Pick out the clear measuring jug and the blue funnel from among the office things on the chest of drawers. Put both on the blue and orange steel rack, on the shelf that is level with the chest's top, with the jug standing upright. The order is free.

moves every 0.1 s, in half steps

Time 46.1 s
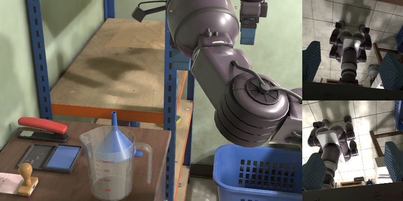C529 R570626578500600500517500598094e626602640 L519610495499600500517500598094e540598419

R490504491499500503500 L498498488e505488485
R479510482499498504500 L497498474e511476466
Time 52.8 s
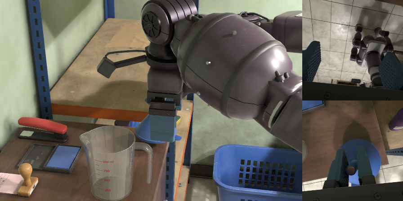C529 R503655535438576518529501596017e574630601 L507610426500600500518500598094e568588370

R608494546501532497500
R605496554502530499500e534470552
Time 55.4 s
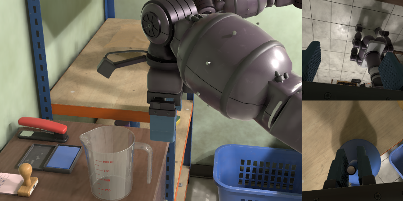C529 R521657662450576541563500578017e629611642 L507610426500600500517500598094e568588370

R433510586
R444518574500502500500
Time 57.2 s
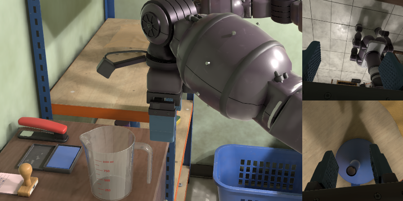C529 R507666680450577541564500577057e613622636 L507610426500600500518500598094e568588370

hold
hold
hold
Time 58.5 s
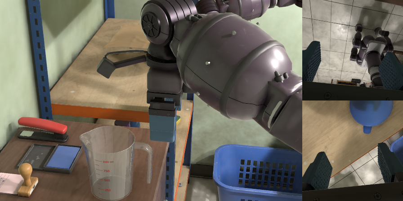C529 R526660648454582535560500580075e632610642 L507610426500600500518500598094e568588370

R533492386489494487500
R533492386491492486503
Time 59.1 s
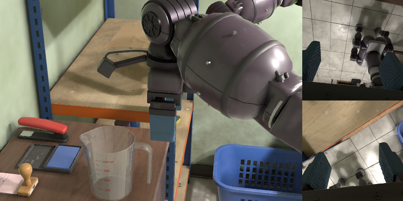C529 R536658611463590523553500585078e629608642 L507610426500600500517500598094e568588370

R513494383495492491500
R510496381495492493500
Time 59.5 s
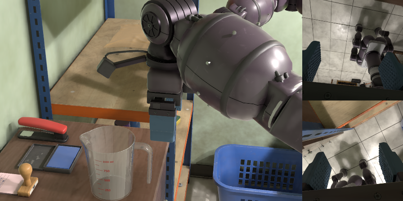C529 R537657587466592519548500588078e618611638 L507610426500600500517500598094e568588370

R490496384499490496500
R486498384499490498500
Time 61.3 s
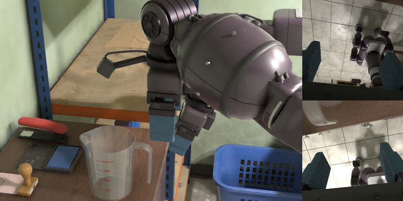C529 R515656486464593508519499598081e559620566 L507610426500600500517500598094e568588370

R484500438498494501500
R489500459
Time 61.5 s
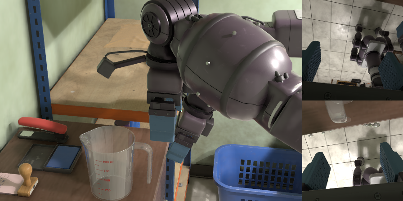C529 R514657480463593507517500599081e558619559 L507610426500600500517500598094e568588370

R495500481
hold
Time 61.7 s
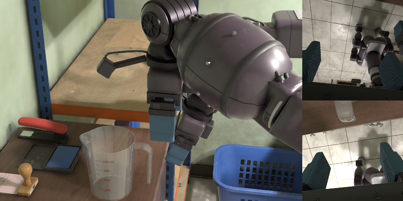C529 R513656478463593506517500599081e558619557 L507610426500600500517500598094e568588370

R498500501
hold
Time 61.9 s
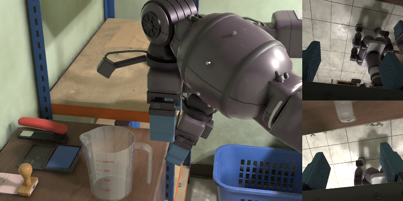C529 R513656478463593506517500599081e558619557 L507610426500600500517500598094e568588369

R498500501500498500495
R490508502
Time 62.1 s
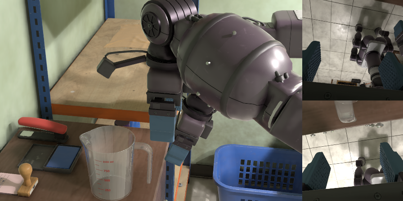C529 R513657478463593506516500599081e558619557 L507610426500600500517500598094e568588370

R477518506500500500486
R459532511500500500500
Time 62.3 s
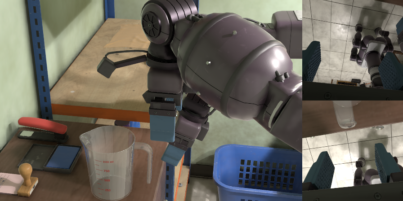C529 R510659479463593506517500599067e558620557 L507610426500600500517500598094e568588370

R445540513500498500493e500526494
R443540512
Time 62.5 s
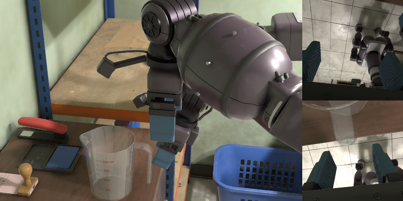C529 R504663480463593506516500599060e558622556 L507610426500600500517500598094e568588370

R450534510501498502497
R460524506
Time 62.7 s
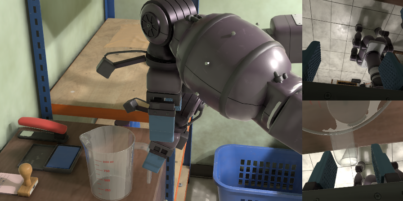C529 R499666481463593506515500599057e558624555 L507610426500600500518500598094e568588370

R472518504
R484510502
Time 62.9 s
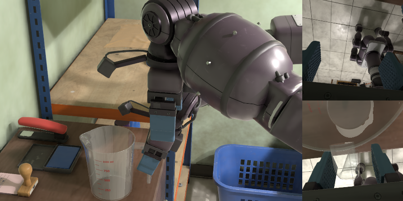C529 R496668482463593506515500599057e558625553 L507609426500600500517500598094e568588370

hold
hold
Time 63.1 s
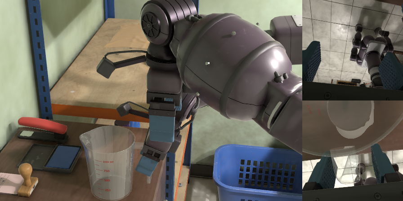C529 R496668481463593506515500599057e558625553 L507610426500600500517500598094e568588370

hold
hold
R498500501500500500460
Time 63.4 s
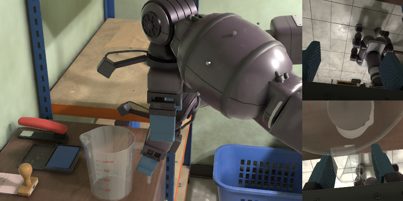C529 R496668481462593506515500599057e558625553 L507610426500600500517500598094e568588370

R498500501500500500460
R500500500500500500460
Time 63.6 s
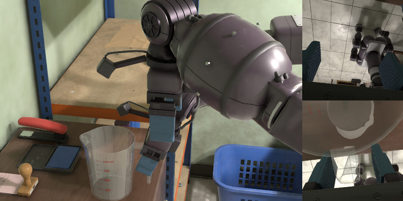C529 R496668482463593506515500599057e558625553 L507610426500600500517500598094e568588370

hold
hold
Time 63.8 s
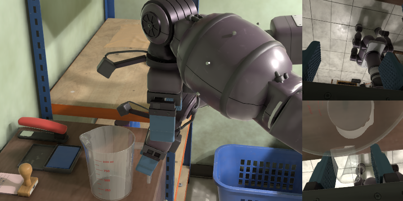C529 R496668482462593506515500599055e558625553 L507610426500600500517500598094e568588370

R500500500500500500460
R500500500500500500467
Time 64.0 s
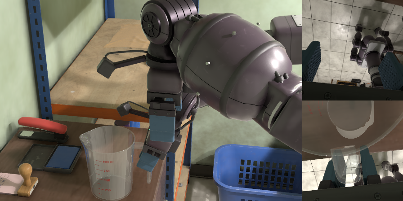C529 R496668482462593506515500599022e558625553 L507610426500600500517500598094e568588370

hold
hold
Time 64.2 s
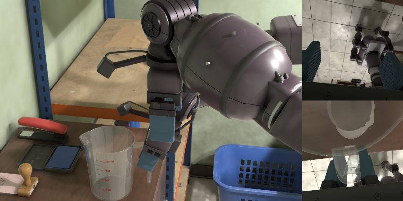C529 R496668482462593506515500599022e558625553 L507610426500600500517500598094e568588370

hold
R500498500
R500492500
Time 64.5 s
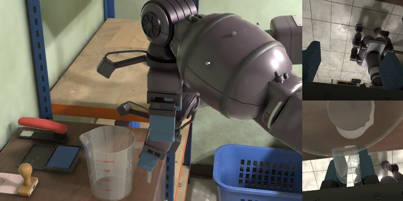C529 R496668482463593506515500599022e558625553 L507610426500600500517500598094e568588370

R500482500
R500468500
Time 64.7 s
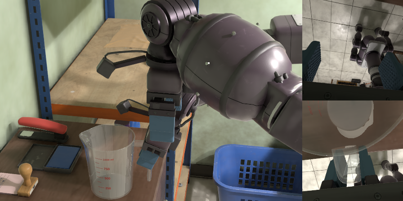C529 R496666482463593506515500599022e558624553 L507610426500600500518500598094e568588370

R500462500500500500500
R500464500
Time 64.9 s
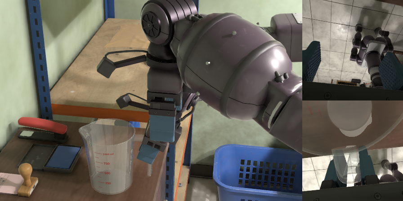C529 R496662481463593506515500599022e557622553 L507609426500600500518500598094e568588370

R498474501
R500486500
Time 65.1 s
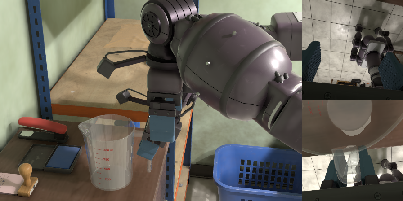C529 R496660481463593506515500599022e557620553 L507610426500600500517500598094e568588370

hold
R500498500
hold
R501498502
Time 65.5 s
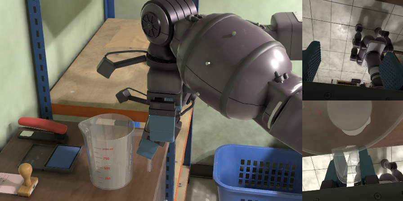C529 R496659481463593506515500599022e557620553 L507610426500600500517500598094e568588370

R512498509501504502500
R526498520501508502500
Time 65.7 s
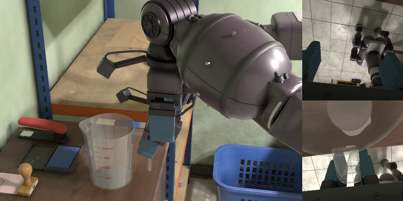C529 R496659482463593506515500599022e557620554 L507610426500600500517500598094e568588370

R547496536501514502500
R565496549500520500500
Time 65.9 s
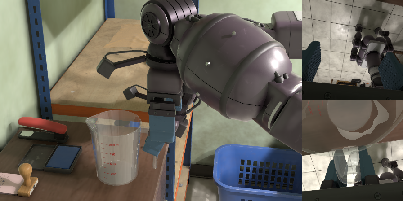C529 R501659485463592508520500598022e558620558 L507610426500600500518500598094e568588370

R580494562500524500500e511512577
R591494569500526500500e515514582
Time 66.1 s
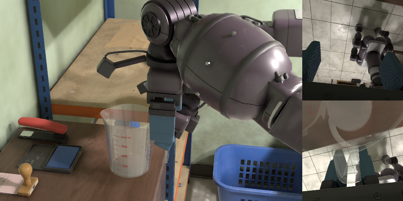C529 R509659491463592511528500596022e559621566 L507610426500600500518500598094e568588370

R597494573500528500500e519510580
R597494573500530500500e522486577
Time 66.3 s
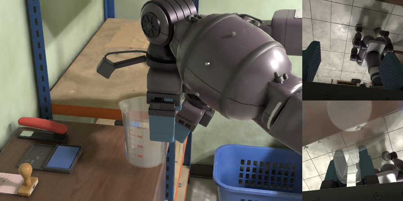C529 R519658499464592514538500593022e560622574 L507610426500600500518500598094e568588370

R598494575499530498500e524464577
R596494578499528498500e527444575
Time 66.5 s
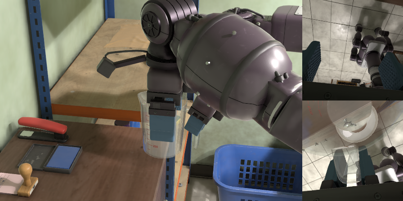C529 R529658506466592517547501588022e563619582 L507609426500600500518500598094e568588370

R591496582501526497500e532456576
R585496588502524499500e539456577
